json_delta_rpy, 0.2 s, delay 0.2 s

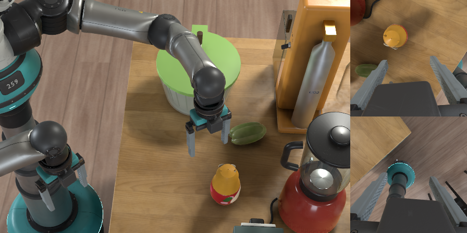R 397 -68 282, 0 0 -100, 0 -100 0, 80. L 499 280 240, 8 -2 -100, -29 -96 0, 80. Camera 995 -283 1418, -43 39 -82, 67 74 0

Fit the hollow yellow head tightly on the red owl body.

{"done": true}
